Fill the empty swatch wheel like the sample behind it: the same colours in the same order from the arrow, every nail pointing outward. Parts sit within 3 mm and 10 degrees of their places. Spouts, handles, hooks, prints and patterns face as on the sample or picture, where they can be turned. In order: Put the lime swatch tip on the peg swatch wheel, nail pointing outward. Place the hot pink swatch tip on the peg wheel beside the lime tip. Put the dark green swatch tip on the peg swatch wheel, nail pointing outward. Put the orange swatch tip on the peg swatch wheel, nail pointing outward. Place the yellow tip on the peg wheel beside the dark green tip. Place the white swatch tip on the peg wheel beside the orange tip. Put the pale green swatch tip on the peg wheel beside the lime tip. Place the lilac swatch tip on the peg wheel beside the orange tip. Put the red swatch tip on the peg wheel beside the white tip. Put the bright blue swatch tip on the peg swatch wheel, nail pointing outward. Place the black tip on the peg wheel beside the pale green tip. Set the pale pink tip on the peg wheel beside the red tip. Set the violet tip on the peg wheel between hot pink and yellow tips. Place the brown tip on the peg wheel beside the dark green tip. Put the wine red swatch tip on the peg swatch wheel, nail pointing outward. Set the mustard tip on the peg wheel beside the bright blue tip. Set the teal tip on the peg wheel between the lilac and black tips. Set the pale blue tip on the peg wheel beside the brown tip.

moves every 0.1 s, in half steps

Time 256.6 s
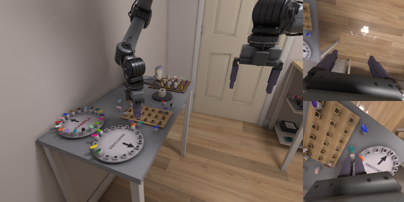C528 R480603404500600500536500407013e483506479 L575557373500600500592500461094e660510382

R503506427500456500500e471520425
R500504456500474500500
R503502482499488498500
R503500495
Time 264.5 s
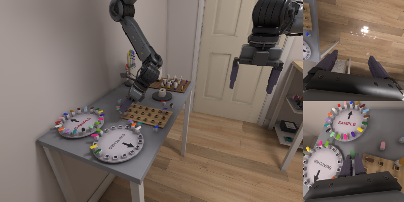C528 R460603418436576491493506600013e463498471 L575557373500600500592500461094e660510382

R488506477516484518500
R493528492510492509500
R499550498
R503554501
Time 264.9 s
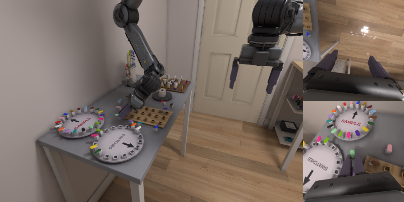C528 R459610416432573492488500599013e468504465 L575557373500600500592500461094e660510382

R501544502
R500528500
R500516500
hold
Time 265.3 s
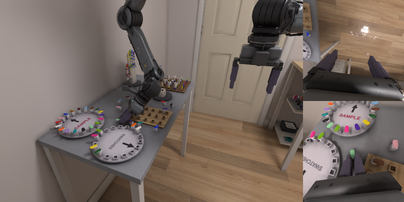C528 R459616416432573492488500599013e472507464 L575557373500600500592500461094e660510382

hold
hold
R500500500500500500510
R500500500500500500509
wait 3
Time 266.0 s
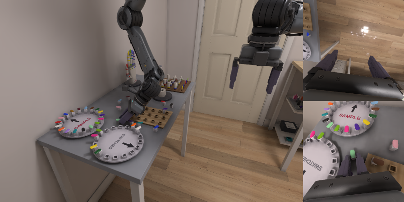C528 R459616416432573492488500599022e472507464 L575557373500600500592500461094e660510382

hold
hold
hold
R500478500
R500458500500500500504
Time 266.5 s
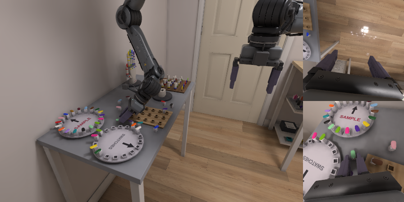C528 R459612416432573492488500599022e471506464 L575557373500600500592500461094e660510382

R498452501499500498500
R500456500500500494500
R500474500503500484500
R498494501504500475500
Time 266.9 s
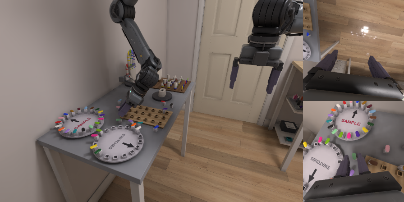C528 R459605416439579493488500599026e464500469 L575557373500600500592500461094e660510382

R497502499504500469500
R499502498502500463500
R499500496504500461500
R496502499506500460500
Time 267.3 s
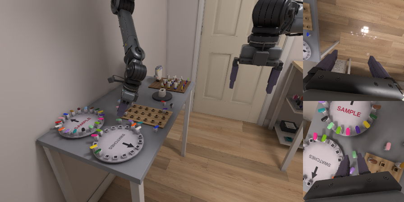C528 R458605416462593496488500599026e462493481 L575557373500600500592500461094e660510382

R498504501505500458500
R499506504504500456500
R499506503507500458500
R500506500506500466500
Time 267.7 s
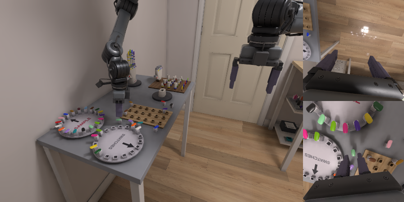C528 R458606416492600499488500599026e467495484 L575557373500600500592500461094e660510382

R500504500503500478500
R501502504503498489500
R500500500
hold
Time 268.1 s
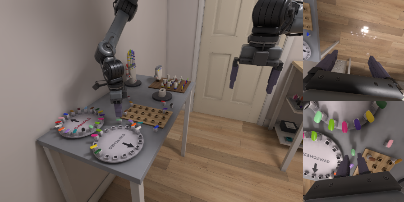C528 R458607416500600500488500599026e466496481 L575557373500600500592500461094e660510382

hold
R500520500500502500500
R499538498
R501540497
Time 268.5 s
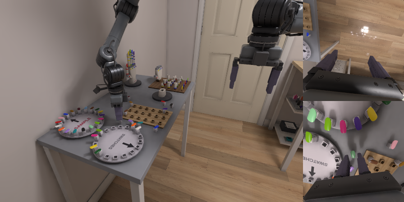C528 R458612416500600500489500599026e467498479 L575557373500600500592500461094e660510382

R499534498500502500474
R498524501
R500512500
hold
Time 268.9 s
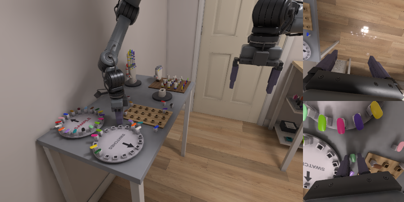C528 R458617416500600500490500599018e469500477 L575557373500600500592500461094e660510382

R500500500
R500500500
hold
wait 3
R500480500
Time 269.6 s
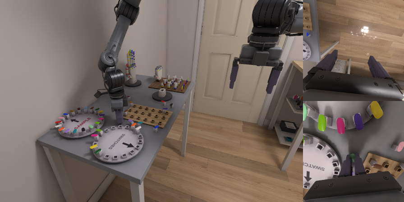C528 R458616416500600500490500599013e469500477 L575557373500600500592500461094e660510382

R499456498
R495444497500504500500
R492444490500512500500
R488458477500532500500
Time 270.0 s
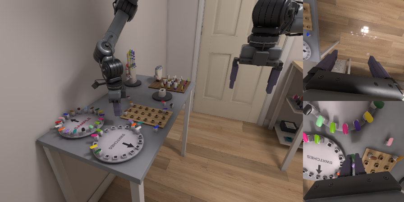C528 R457604414499600500497500600013e466496481 L575557373500600500592500461094e660510382

R478474461500550500500
R473490450499564498500
R469502445500572500500
R469506445500570500500
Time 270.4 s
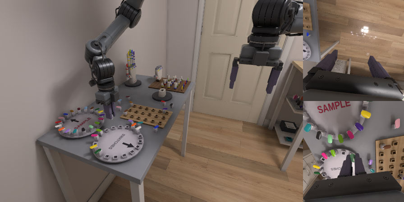C528 R450603403500600500546500589013e471503473 L575557373500600500592500461094e660510382

R473508450500564500500
R480506465500546500500e522524459
R489504479500528500500
R495502491501514502500
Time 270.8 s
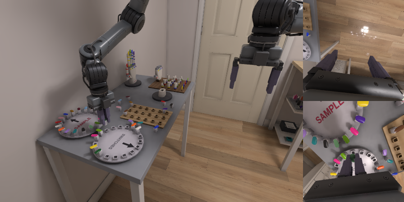C528 R446604396500600500571500570013e475508464 L575557373500600500592500461094e660510382

R497500497
hold
hold
R500512500
R500524500
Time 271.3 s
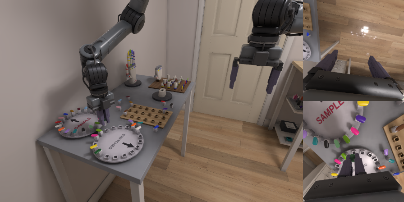C528 R446605396500600500572500570013e475509463 L575557373500600500592500461094e660510382

R502526499
R500524500
R500522500
R500518500
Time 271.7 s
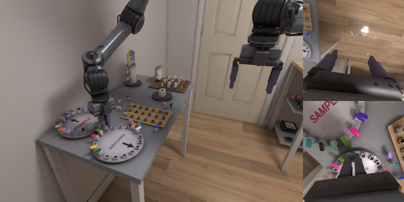C528 R446610396500600500572500570013e475509461 L575557373500600500592500461094e660510382

R500516500
R498518501
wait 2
R498502501500500500510
R498500501500500500506
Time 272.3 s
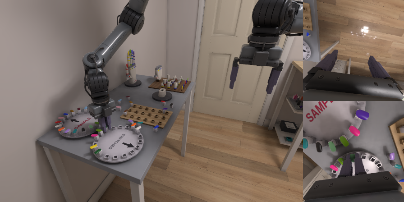C528 R447612396500600500571500570013e475509461 L575557373500600500592500461094e660510382

hold
hold
hold
hold
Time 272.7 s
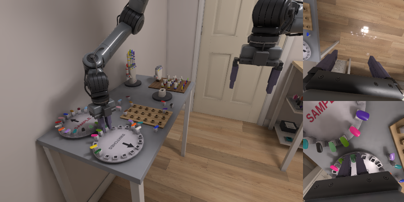C528 R446612396500600500571500570019e475509461 L575557373500600500592500461094e660510382

hold
hold
R500478500
R501460502500500500507
R506464506
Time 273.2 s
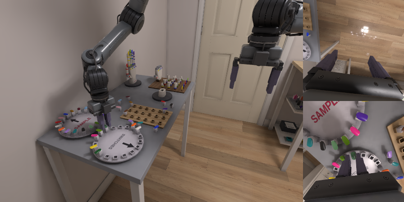C528 R446608396500600500571500570019e475508463 L575557373500600500592500461094e660510382

R521478512500498500500
R549492528500494500500
R572500545500490500500
R589508557499488498500e534490569
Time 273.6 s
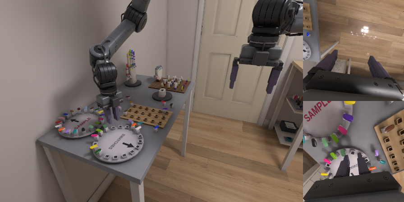C528 R456605402499600500568500573026e479507472 L575557373500600500592500461094e660510382

R590510554499490498500
R569508542500492500500
R541504526500494500500
R518502511
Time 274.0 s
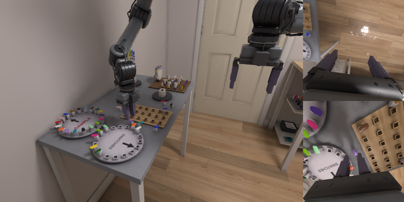C528 R471607412500600500563500577026e483504483 L575557373500600500592500461094e660510382

hold
hold
hold
hold
R498520501500498500500
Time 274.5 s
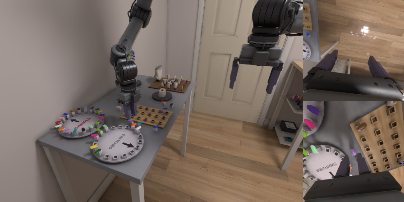C528 R472607412500600500563500577026e484504483 L575557373500600500592500461094e660510382

R498538501500496500500
R500540500500496500500
R500534500500498500474
R500522500
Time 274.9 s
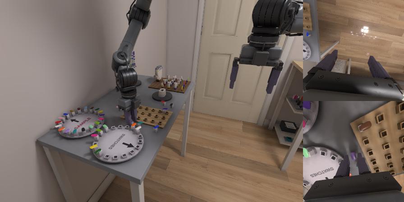C528 R472615412500600500561500579026e482506480 L575557373500600500592500461094e660510382

R500512500
R500506500
hold
hold
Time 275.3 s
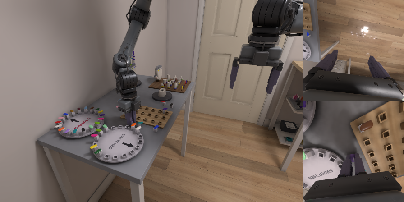C528 R472616412500600500561500579013e482506479 L575557373500600500592500461094e660510382

R500480500
R500458500
R498446501500504500500
R499444498500512500500
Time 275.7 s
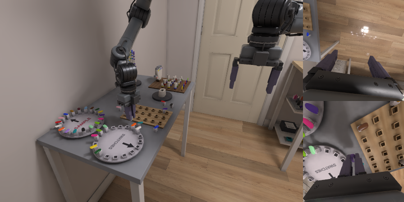C528 R472607412500600499564500577013e483504483 L575557373500600500592500461094e660510382

R499454490500532500500
R495472485502550499500e552522491
R493488479502562499500e563528479
R492500477500570500500e561528473
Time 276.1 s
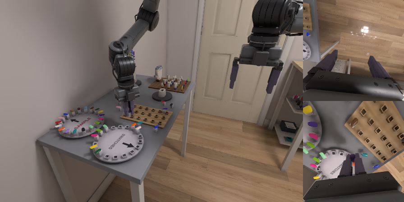C528 R471602408500600500589500546013e493508482 L575557373500600500592500461094e660510382

R492504477500574500500
R490506478501574502500
R490506478501570502500
R494506481500564500500
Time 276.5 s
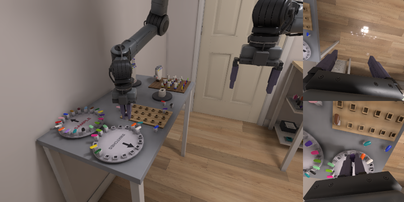C528 R469603403500600500600500492013e504513475 L575557373500600500592500461094e660510382

R496504487500546500500
R497502491501528502500
hold
R500500500500502500500
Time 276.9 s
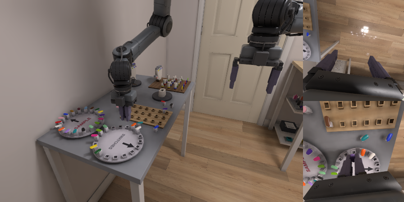C528 R468603402500600500596500473013e508514472 L575557373500600500592500461094e660510382

hold
hold
R500512500500500500500
R500524500
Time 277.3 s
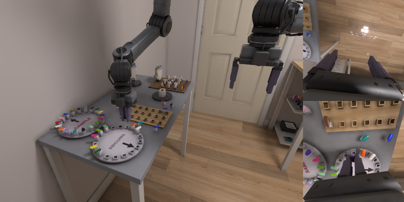C528 R468605402500600500596500473013e508514472 L575557373500600500592500461094e660510382

R499526498
R500526500
R500522500
R500518500
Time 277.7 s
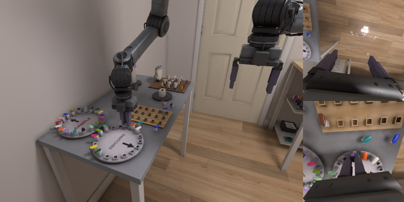C528 R468611402500600500596500473013e504514471 L575557373500600500592500461094e660510382

R500516500
R498514501
R498510501
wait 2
R498504501500502500510
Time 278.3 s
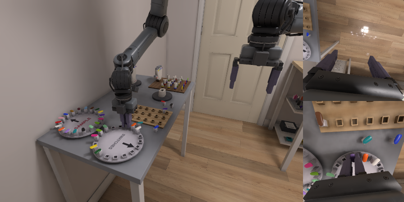C528 R468612402500600500596500473013e504514470 L575557373500600500592500461094e660510382

R498500501500502500506
hold
hold
hold
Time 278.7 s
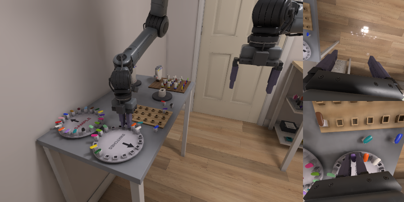C528 R468612402500600500596500472019e504515470 L575557373500600500592500461094e660510382

hold
hold
R502478499
R503460501500498500507
R505466509500494500500
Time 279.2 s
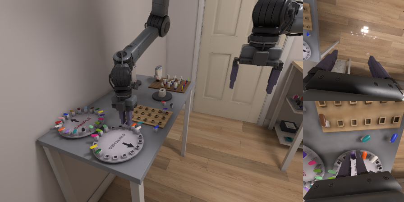C528 R468608402500600500596500473019e506514471 L575557373500600500592500461094e660510382

R513478519500490500500
R533490542500476500500
R552498567500458500500
R565502588500446500500
